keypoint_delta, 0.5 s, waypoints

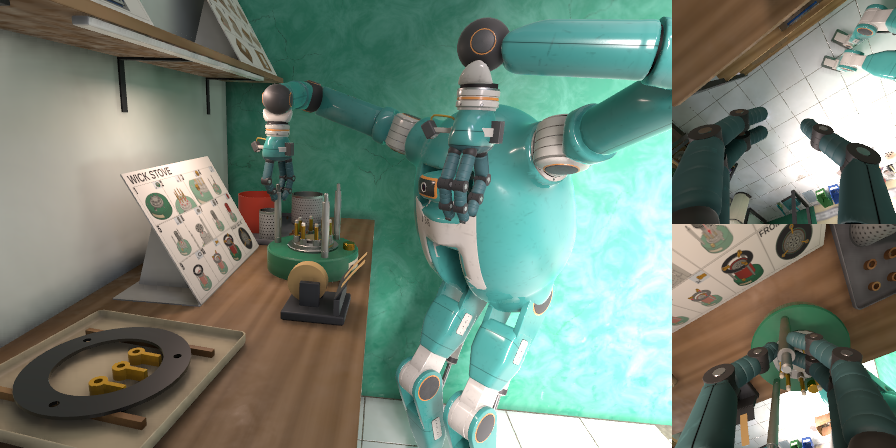R -143 197 1083, 0 100 0, 50 0 86, 7, tips 0 -13 145, 12 11 146, -12 12 146. L 203 129 644, -1 100 -1, 67 1 74, 35, tips 0 27 145, 12 -25 146, -12 -25 147. Base. Camera 386, 1 24 97, 100 -4 0

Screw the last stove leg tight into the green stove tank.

R500500500495499521507499481t500521489i500485493m500484493 L500500500503500504497500497t500500500i500501500m500500500 B500500500
